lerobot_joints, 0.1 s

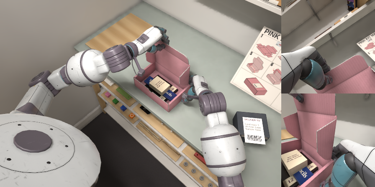R joints 78 26 -47 103 50 -61 36, 769 90 849, -5 46 -89, 89 42 17, 70, tips 21 13 153, 30 103 155, 6 103 154. L joints 71 50 -28 131 12 -72 51, 766 239 1062, 67 1 -74, -74 -1 -67, 0, tips 22 -49 153, 29 -66 155, 7 -68 154. Torso joints 351. Base. Camera 209 -253 1780, 36 44 -82, 71 -70 -7
{"right_j1.pos": 78.2, "right_j2.pos": 25.6, "right_j3.pos": -47.1, "right_j4.pos": 103.1, "right_j5.pos": 50.0, "right_j6.pos": -61.0, "right_j7.pos": 35.7, "right_grip.pos": 59, "right_thumb_x.pos": 21.0, "right_thumb_y.pos": 12.6, "right_thumb_z.pos": 153.3, "right_index_x.pos": 29.8, "right_index_y.pos": 103.2, "right_index_z.pos": 154.6, "right_middle_x.pos": 5.8, "right_middle_y.pos": 103.0, "right_middle_z.pos": 154.2, "left_j1.pos": 71.0, "left_j2.pos": 49.8, "left_j3.pos": -27.9, "left_j4.pos": 131.2, "left_j5.pos": 12.0, "left_j6.pos": -72.0, "left_j7.pos": 50.6, "left_grip.pos": 0, "left_thumb_x.pos": 21.6, "left_thumb_y.pos": -49.0, "left_thumb_z.pos": 152.5, "left_index_x.pos": 29.5, "left_index_y.pos": -66.4, "left_index_z.pos": 154.8, "left_middle_x.pos": 6.5, "left_middle_y.pos": -68.1, "left_middle_z.pos": 154.1, "t1.pos": 351.1, "forward.pos": 0.0, "left.pos": 0.0, "turn_left.pos": 0.0}

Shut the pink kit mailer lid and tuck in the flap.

{"right_j1.pos": 78.2, "right_j2.pos": 25.5, "right_j3.pos": -47.1, "right_j4.pos": 103.1, "right_j5.pos": 50.0, "right_j6.pos": -61.0, "right_j7.pos": 35.7, "right_grip.pos": 59, "right_thumb_x.pos": 21.1, "right_thumb_y.pos": 13.0, "right_thumb_z.pos": 153.3, "right_index_x.pos": 29.8, "right_index_y.pos": 102.8, "right_index_z.pos": 154.6, "right_middle_x.pos": 5.8, "right_middle_y.pos": 103.1, "right_middle_z.pos": 154.3, "left_j1.pos": 62.2, "left_j2.pos": 50.2, "left_j3.pos": -25.5, "left_j4.pos": 133.9, "left_j5.pos": -1.3, "left_j6.pos": -62.9, "left_j7.pos": 55.6, "left_grip.pos": 0, "left_thumb_x.pos": 24.6, "left_thumb_y.pos": -76.3, "left_thumb_z.pos": 140.5, "left_index_x.pos": 28.8, "left_index_y.pos": -46.5, "left_index_z.pos": 146.1, "left_middle_x.pos": 6.8, "left_middle_y.pos": -59.0, "left_middle_z.pos": 149.4, "t1.pos": 351.1, "forward.pos": 0.1, "left.pos": 0.1, "turn_left.pos": 0.0}
